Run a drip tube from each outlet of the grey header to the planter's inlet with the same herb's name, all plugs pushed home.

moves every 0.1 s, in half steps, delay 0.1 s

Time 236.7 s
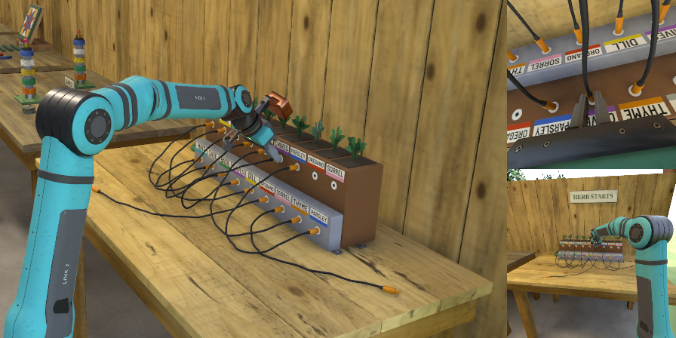C518 R520634689555575535446500584012

hold
hold
R497496497500500500500 B500500500
hold
hold
hold
R499496498
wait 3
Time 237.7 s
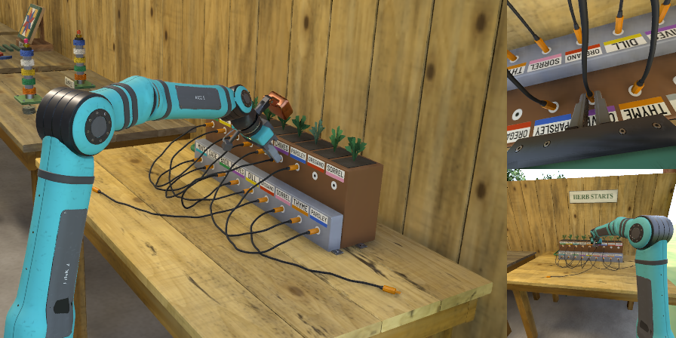C518 R520634689556575535446500584012

R498496496500500500518
hold
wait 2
R497494497
R486482493
R475468486
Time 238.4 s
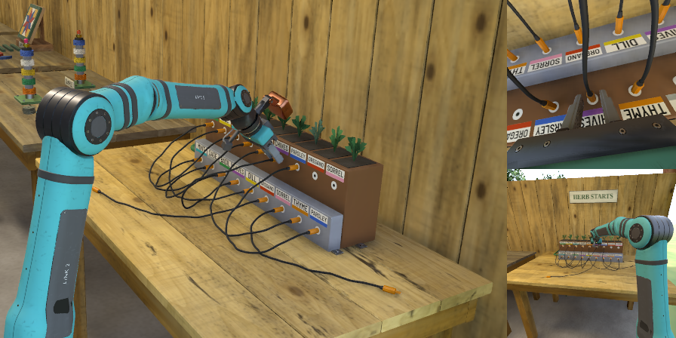C518 R520633689555575535446500584030

R461464488500494500500
R448470493500486500500
R425486502500474500500
R402500509500462500500
R381508516500454500500
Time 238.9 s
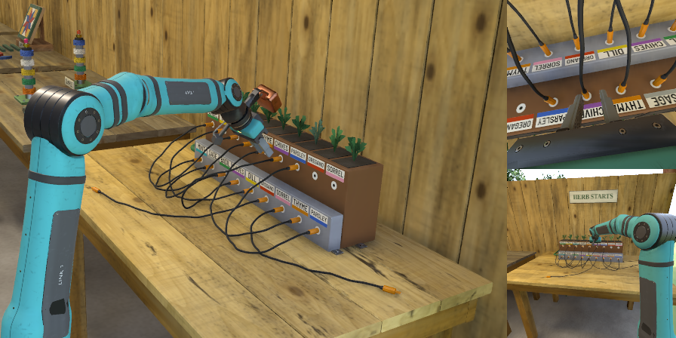C518 R510629688552575539440500580030

R369510519500450500500
R366512520501448502500
R366512520501448502500
R366510520501448502500
R366510520501448502500
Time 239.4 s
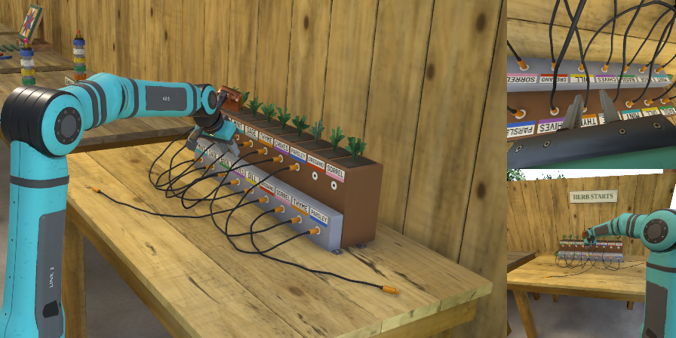C518 R485632692536576554416501555030

R364512521501448502500
R364510521501448502500
R364512521501448502500
R364512521501446502500
R366514520501446502500
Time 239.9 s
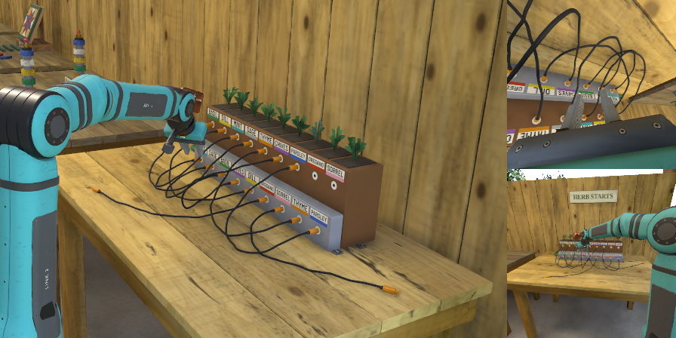C518 R458634697515576564403501522030

R366516520501446502500
R368522519501448502500
R368526519501448502500
R372532520501448502500
R374538519500446500500
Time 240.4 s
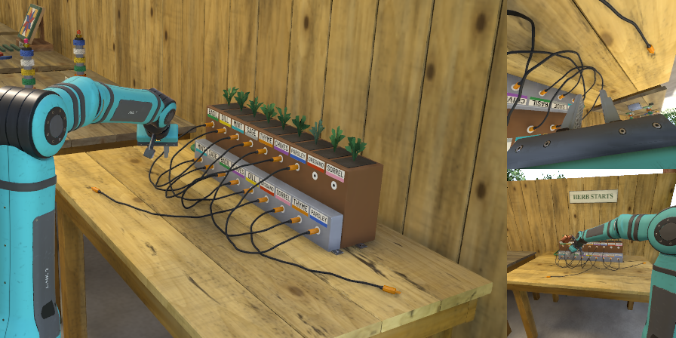C518 R432639701492576565401501487030

R376544518501446502500
R378548517501446502500
R380554519499448503500
R382558518499448503500
R388562517498450501500
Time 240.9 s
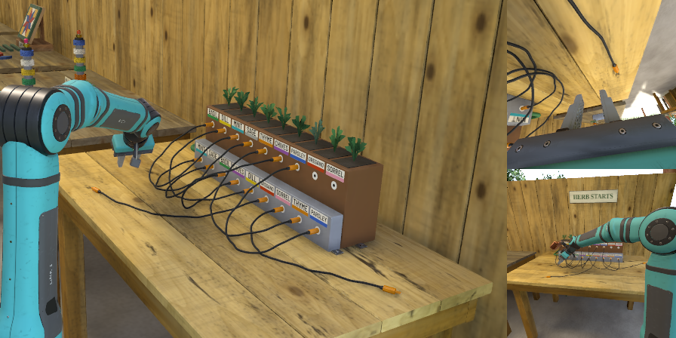C518 R408648704469576558412501452030

R398562515501454502500
R418550512501462502500
R442536506501472502500
R467518503
hold
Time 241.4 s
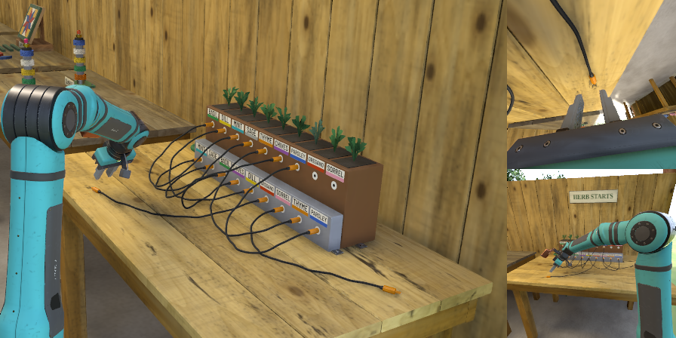C518 R390659707455576547428500430030

hold
hold
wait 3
R494508502
R490520506500502500500
R483538511
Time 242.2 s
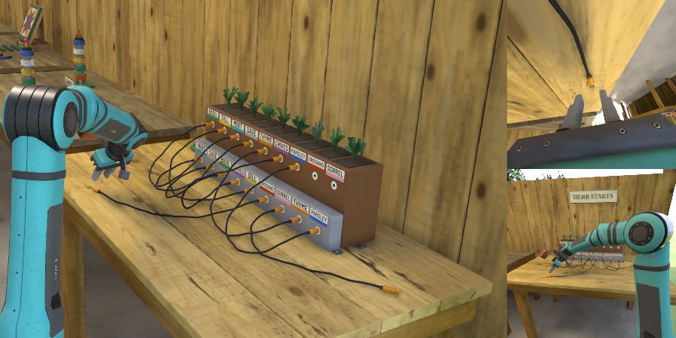C518 R389660708454575546429500429030

R479546513500504500500
R481544512
R486538508
R491530506
R494526502
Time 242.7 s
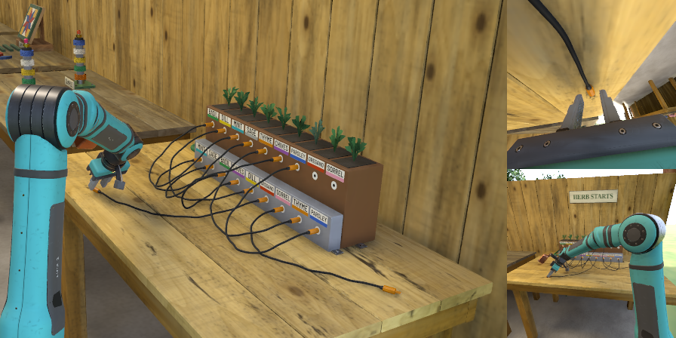C518 R386669710454575547428500431030

hold
R497508499
R499500498
hold
R499500498500500500470
hold
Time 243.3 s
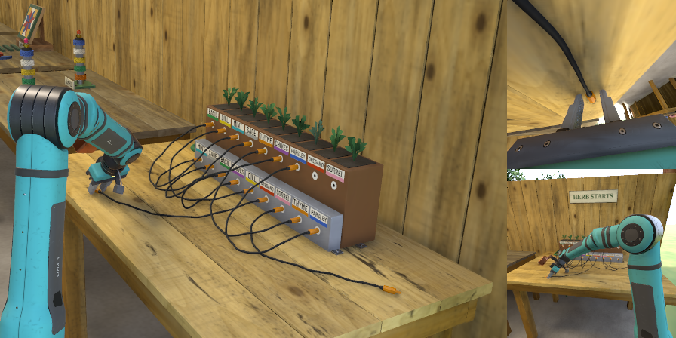C518 R385672711454575547428500431030

hold
hold
R499496498
R505484496499502498500
R514468492500506500500
R542450481500516500500
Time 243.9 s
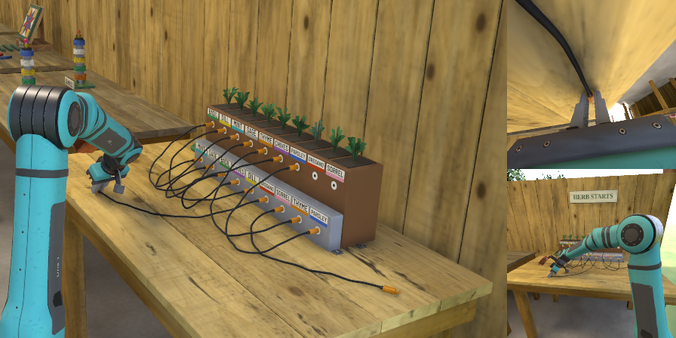C518 R386671711455576547428500431012

R572440469500526500500
R597436458502534499500
R614434451502540499500
R620434449501542497500
R623432448499544498500
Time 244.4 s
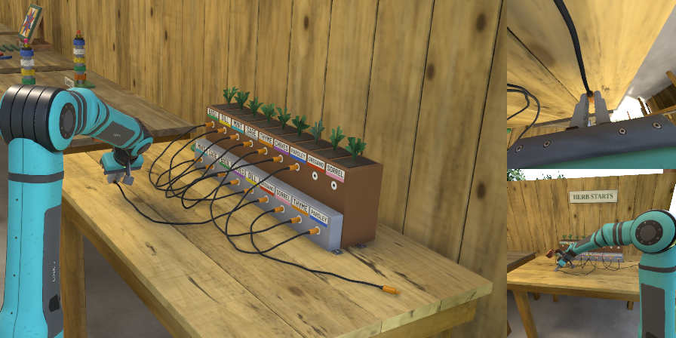C518 R402660704464575555416500446012

R624432450499544498500
R624434450499544498500
R624434450500544500500
R623434448499546498500
R625436447499546498500
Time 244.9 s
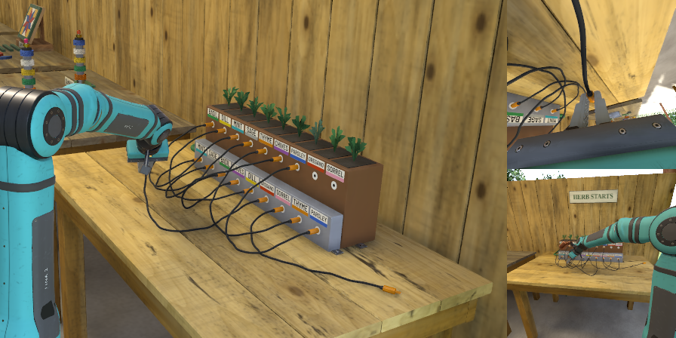C518 R424649696480575563404500470012

R626438444501546497500
R628444444501544497500
R629450441501544497500
R630458438499546498500
R631466436500546500500
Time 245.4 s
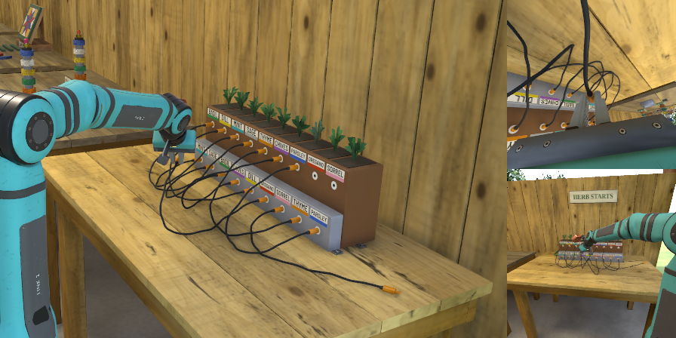C518 R452636684502575566400500504012

R631474434500546500500
R632478431499544498500
R631482429499544498500
R630486428499546498500
R630488428499546498500
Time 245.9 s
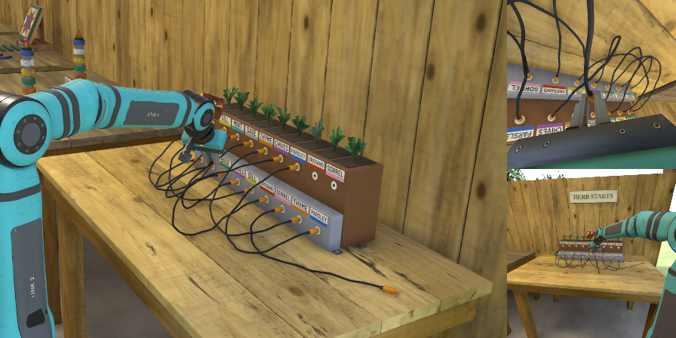C518 R478632672522576562406499534012

R631488429499546498500
R633488429499544498500
R633490429499544498500
R632490427499544498500
R627492431499546498500
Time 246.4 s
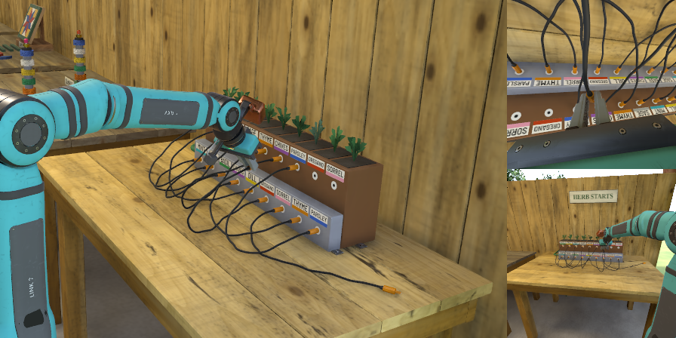C518 R505630658539576553420499561012

R613494443499542498500
R595498457499538498500
R582504473499532498500
R575512489499526498500
R569518504499520498500
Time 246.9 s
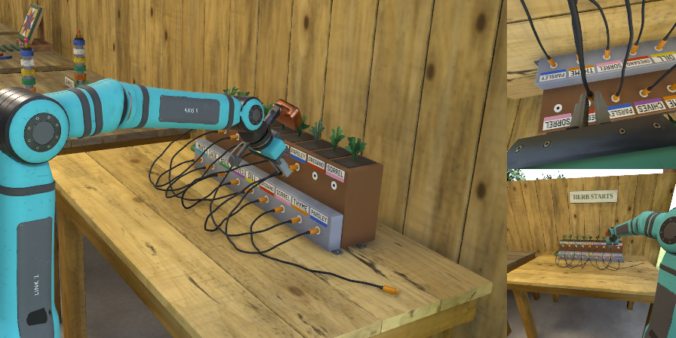C518 R526630649552575540439500579012

R558520515499516498500
R542514519
R531506518500506500500
R519500510
hold
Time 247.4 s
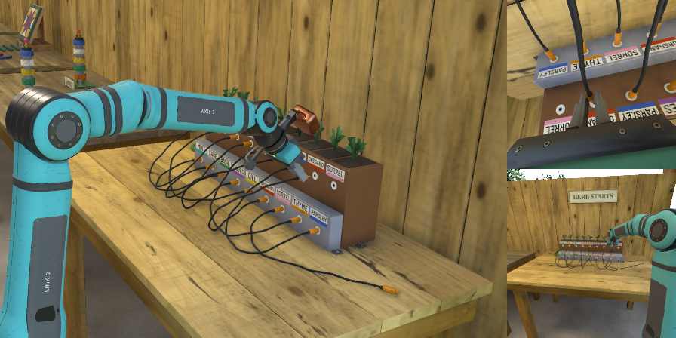C518 R536633652556575535447500585012

hold
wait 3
R503498503
R507500506
R512500508500498500500
R514498507
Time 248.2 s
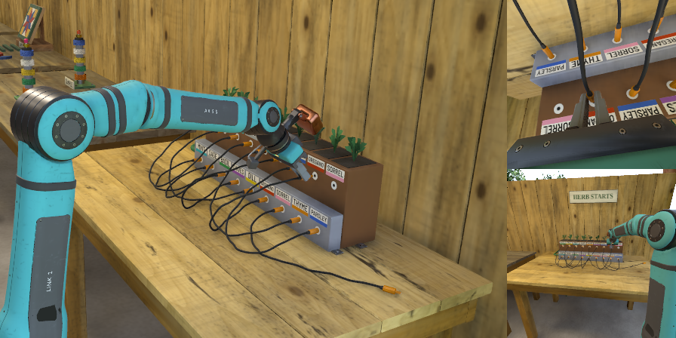C518 R537634653556576535447500585012

R514496507
R514496507501500497500
R514498507
R516498508503500497500
R519498510505500496500
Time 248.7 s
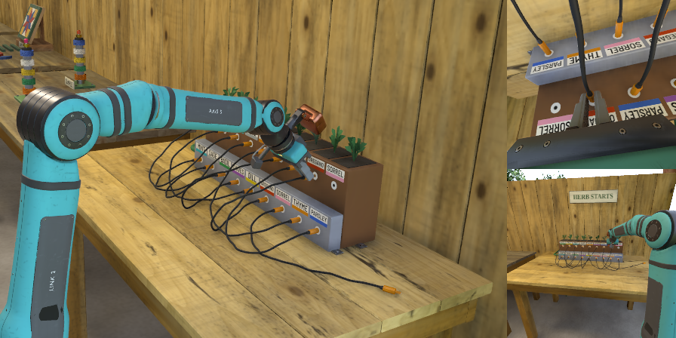C518 R540634655556575535446500584012

R519500510
R522500511504500494500
R522500513
R519500510
R516500508
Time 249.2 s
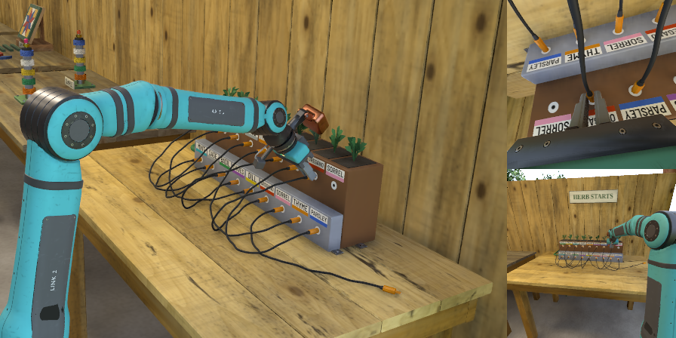C518 R542634656556575535447500585012

R505498502503498497500
R494496496500498500500
R491496495
hold
hold
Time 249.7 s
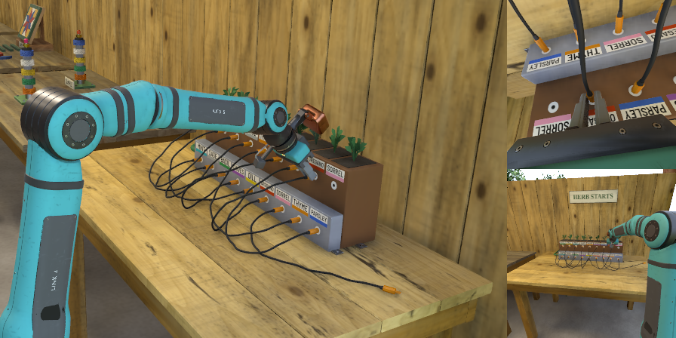C518 R542634656555575535446500584012

hold
R497496497500500500500
hold
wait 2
R497496497500500500518
hold
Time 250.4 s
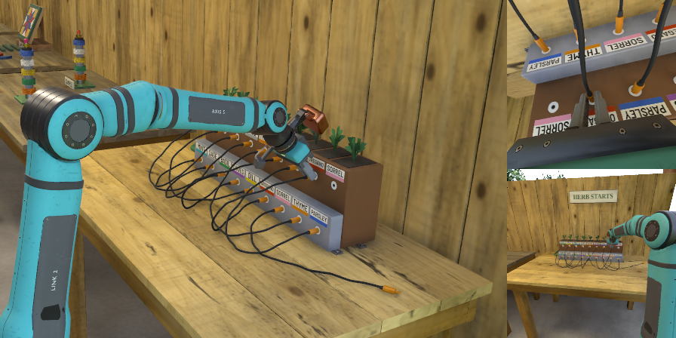C518 R542634656556575535446500584012

hold
hold
R498498496
R493486492
R485474484
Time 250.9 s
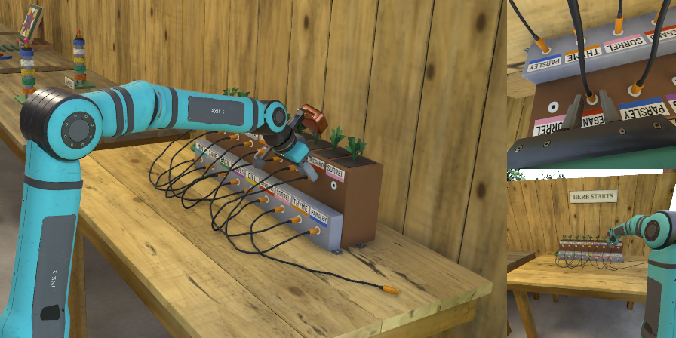C518 R541634656556575535446500584030

R487468473500504500500
R494470464500510500500
R513484441500520500500
R532498420500530500500
R548510396500538500500
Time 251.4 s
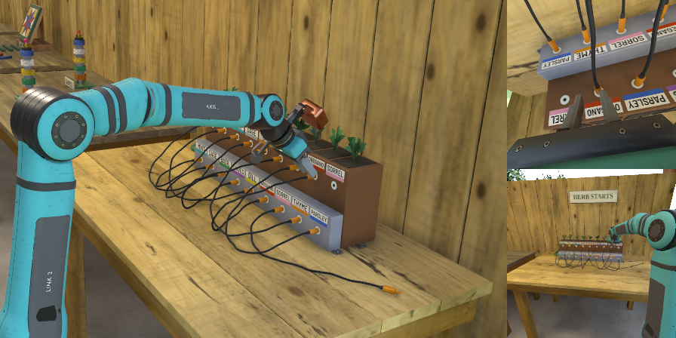C518 R540629651557575533450500587030

R558516383500544500500
R562518377500546500500
R564520375500548500500
R564522375500548500500
R564526375500548500500
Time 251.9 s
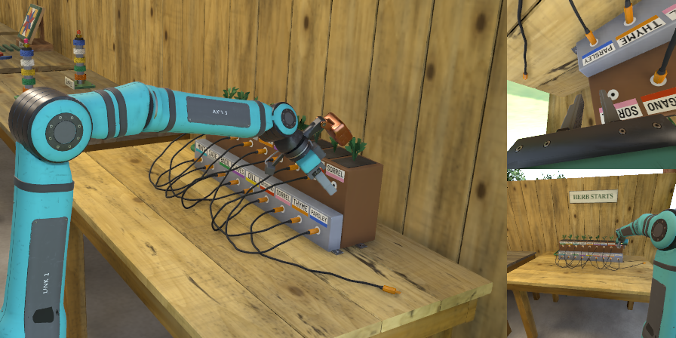C518 R553633627564575514479499598030

R562530377497550499500
R561536380497550499500
R557544386497550499500
R555548391500546500500
R552556395500546500500
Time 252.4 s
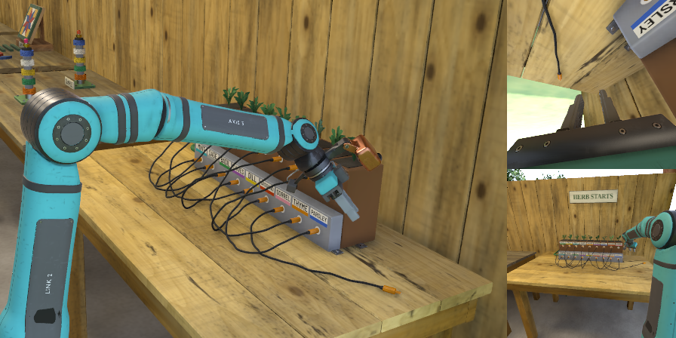C518 R565640603565576492513500599030

R551566397500546500500
R549574402497546499500
R546576410497544499500
R536566429497536499500
R526550448500528500500
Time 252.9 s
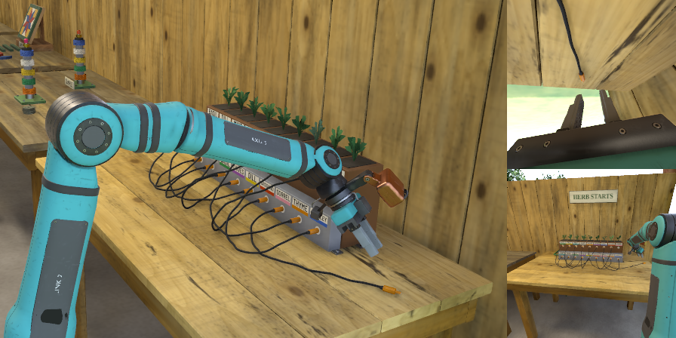C518 R576654584560576473542500591030

R513530469
R507514484500508500500
hold
R499500498
hold
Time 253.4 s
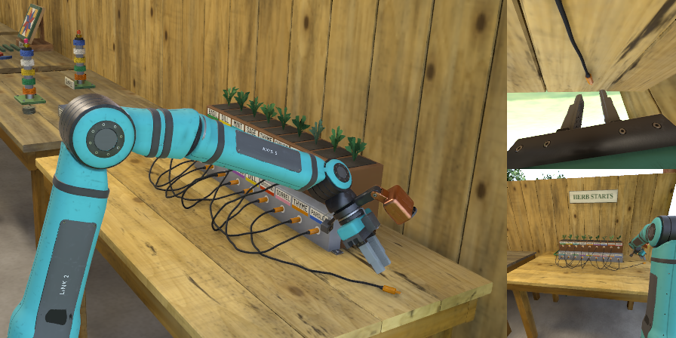C518 R578660579557576467551500586030

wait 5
R498498501
hold
hold
R498496501
hold
hold
R503508497
R508522493500502500500
R515538490
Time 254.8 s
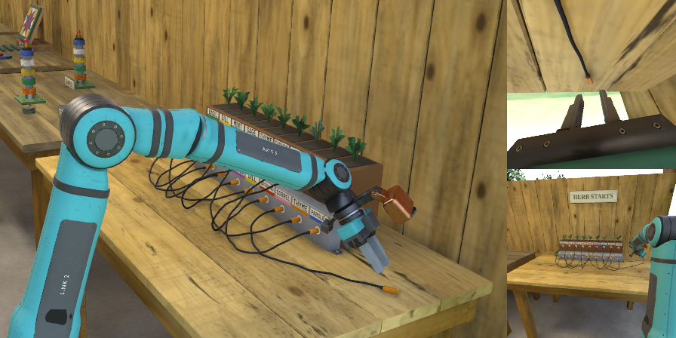C518 R578660579557575467551500586030

R518546486
R516546487
R511538489
R506532493
R503526497
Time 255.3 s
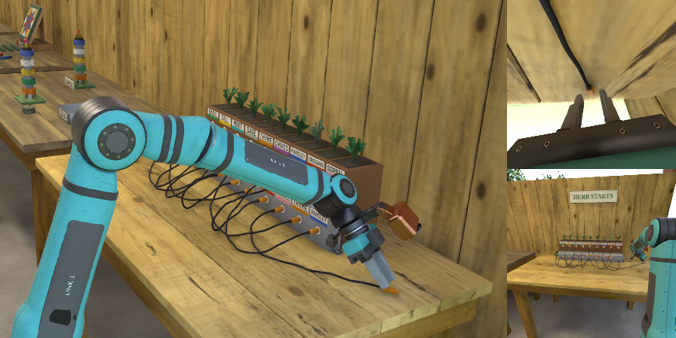C518 R582669577556576466551500586030

R502516499
hold
hold
R497498499500500500470
hold
hold
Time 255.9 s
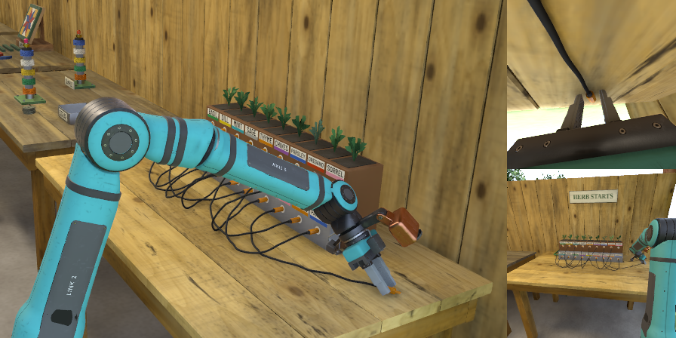C518 R582672577556575466551500586030

R500498500
R500496500
R496484502
R491466504500498500500
R471442514500488500500
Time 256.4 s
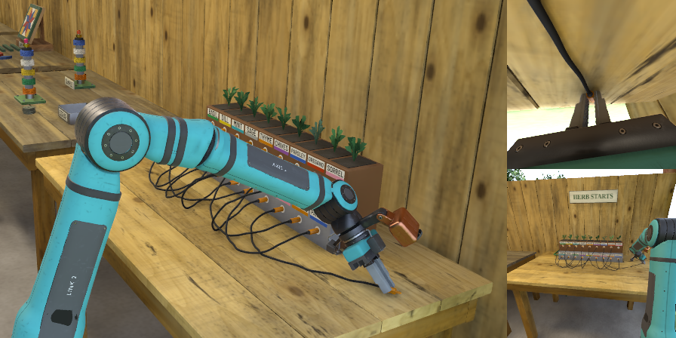C518 R582672577556576466551500586012

R451426524500476500500
R430414535500464500500
R418406542502458499500
R413402546502454499500
R411402551502454499500
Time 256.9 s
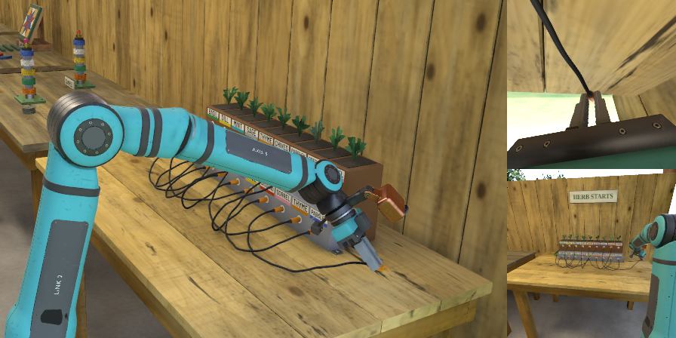C518 R573658581561575475537500593012

R414406554500454500500
R418416559500454500500
R431430558500458500500
R441442556502462499500
R447450567502464499500
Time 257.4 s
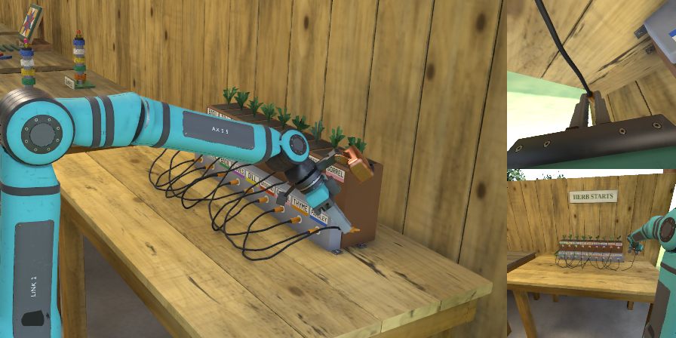C518 R556641592566575495506501600012

R444454581500462500500
R445460598501460502500
R446466612501456502500
R452476617503456501500
R461482615502456499500
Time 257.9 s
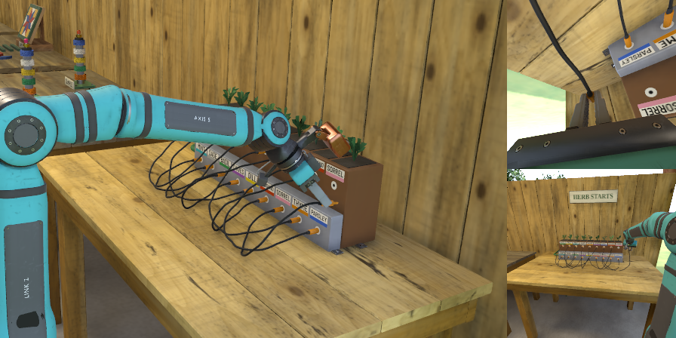C518 R546632609564575513480501598012

R472488596502462499500
R483494574502468499500
R499504561501474502500
R514514555501476502500
R528518547500480500500
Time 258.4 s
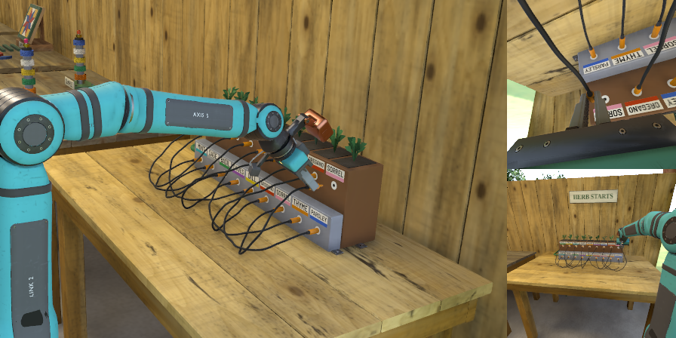C518 R540630627559575529456500590012

R534518536502484499500
R533510523
R528504517
R517498510
R509498505
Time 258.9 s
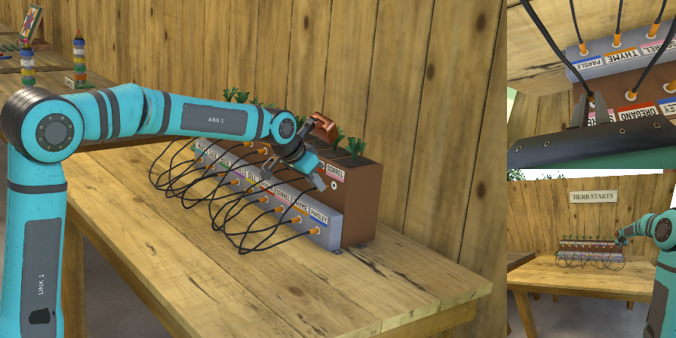C518 R546633635556575535447500585012

hold
hold
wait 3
R504498500
R510498503498500501500
R513498505
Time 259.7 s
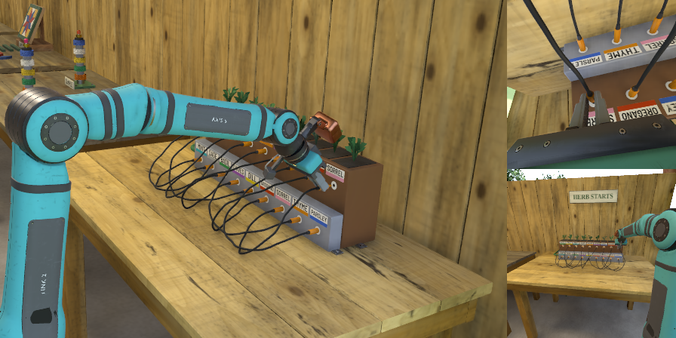C518 R548634636556575535447500585012

R514498507
R514498507
R515498509502500499500
R515498509503500497500
R517500510
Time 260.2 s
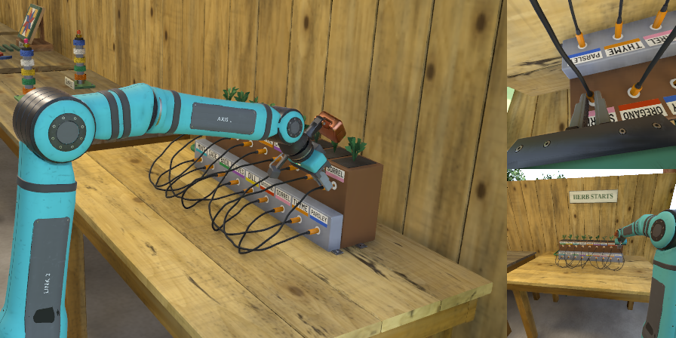C518 R550634638555576535447500585012

R517500510
R520500511502498495500
R525500514504498494500
R526500515
R521500513504500494500
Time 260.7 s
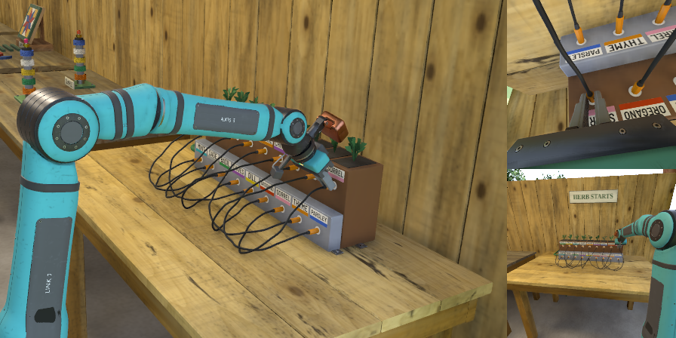C518 R552634639556575535446500584012

R520500511
R506500504503500497500
R495498498500500500500
R494498496
R494498496
hold
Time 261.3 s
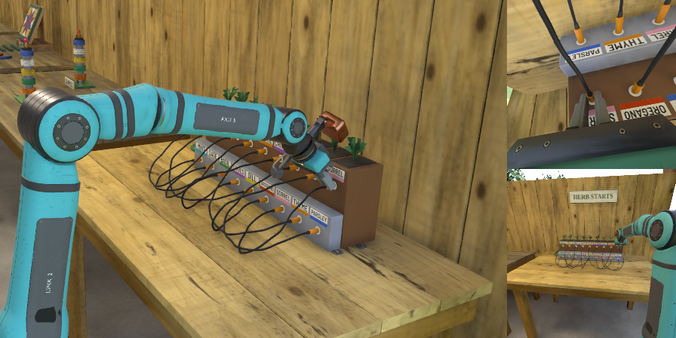C518 R552634639556575535446500584012

hold
R495498498500500500518
hold
hold
R497496497
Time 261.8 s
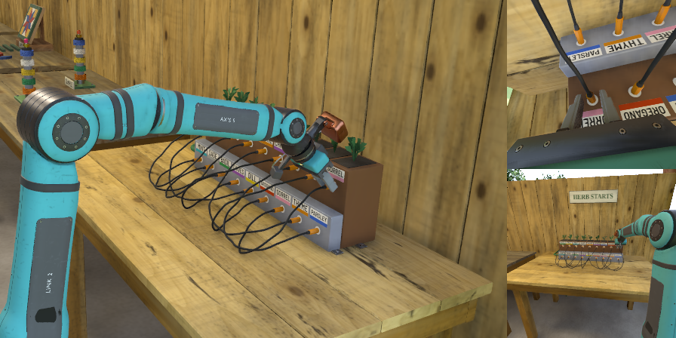C518 R552634639556575535446500584030

R496490495
R491480493
R481462486
R468448480
R456434471
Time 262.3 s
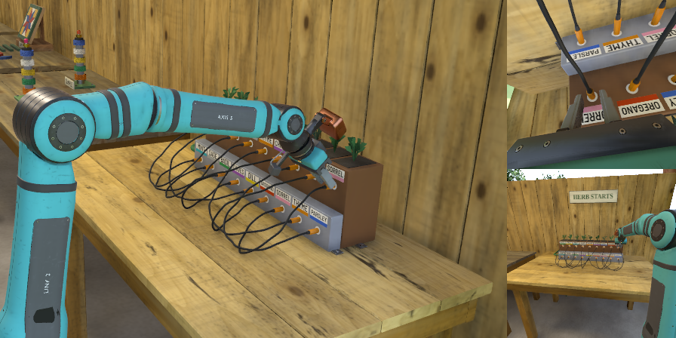C518 R550632638556575535446500584030

R442424463
R436420459
R436422459
R445434466
R459450473
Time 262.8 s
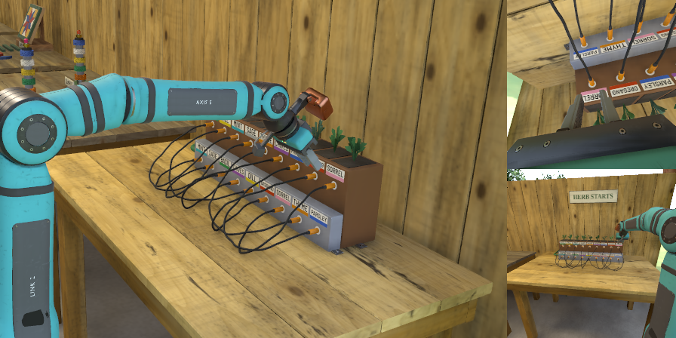C518 R539616630556575535446500584030

R474468483
hold
hold
hold
R497496499
